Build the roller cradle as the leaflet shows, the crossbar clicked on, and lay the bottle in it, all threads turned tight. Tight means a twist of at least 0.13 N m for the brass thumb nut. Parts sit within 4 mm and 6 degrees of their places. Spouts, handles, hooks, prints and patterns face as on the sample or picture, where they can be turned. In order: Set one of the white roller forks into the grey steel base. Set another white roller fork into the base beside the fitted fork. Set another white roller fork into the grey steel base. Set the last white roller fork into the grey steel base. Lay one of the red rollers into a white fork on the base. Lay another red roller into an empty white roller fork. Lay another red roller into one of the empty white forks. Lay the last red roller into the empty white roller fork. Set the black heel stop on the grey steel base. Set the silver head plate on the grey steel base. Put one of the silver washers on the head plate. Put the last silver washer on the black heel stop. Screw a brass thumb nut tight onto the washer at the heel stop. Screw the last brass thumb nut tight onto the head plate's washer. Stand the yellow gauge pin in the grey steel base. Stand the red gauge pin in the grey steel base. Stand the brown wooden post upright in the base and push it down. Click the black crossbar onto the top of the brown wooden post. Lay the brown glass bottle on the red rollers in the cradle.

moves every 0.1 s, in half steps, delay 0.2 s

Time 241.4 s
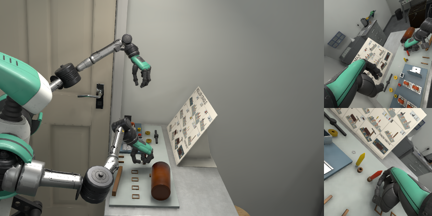C521 R496684568500600500596500526002t518534606i518558608m506543565r490541558l479540553e462656479 L484619641500600499413501550018t515470624i524437626m506437625r490459566l479461560e401612624

R473416545500486500500e493450542
R463434560500480500500e487446548
R454458579500476500500e480438549
R447482587500474500500e476436551
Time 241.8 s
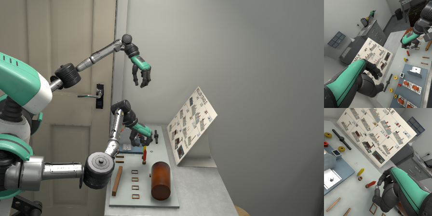C521 R491667577500600500593500535003t518534606i518558608m506544564r490541558l478541552e461645486 L484619641500600499413501550018t515470624i524437626m506437625r490459566l479461560e401612624

R448504585500472500500e472446548
R454520579502474501500e472458542
R465536561502480501500e476472533
R474550543502486501500e483488522
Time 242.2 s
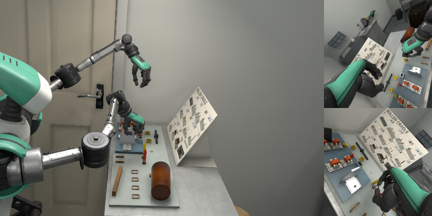C521 R481667595500600499585501553003t518534606i518558608m506544564r490541558l478541552e455633497 L484619641500600499413501550018t515470624i524437626m506437625r490459566l479461560e401612624

R485556525e492504512
R492552512502496501500
R496544505
R499530502
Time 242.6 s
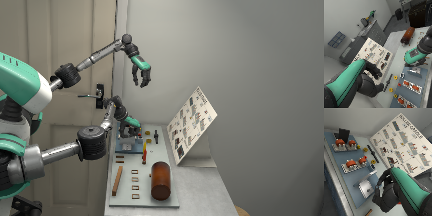C521 R477678601499600500581501558003t518534606i518558608m506544564r490541558l478541552e453633501 L484619641500600499413501550018t515470624i524437626m506437625r490459566l479461560e401613624

R498516499
hold
hold
hold
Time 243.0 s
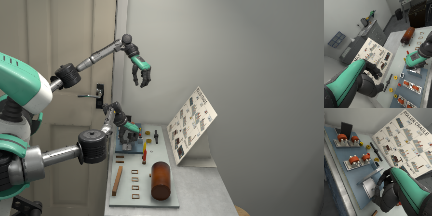C521 R477682602499600500581501559003t518534606i518558608m506544564r490541558l478541552e453635501 L484619641500600499413501550018t515470624i524437626m506437625r490459566l479461560e401612624

hold
R501504498
R501510498499500498500
R501512498
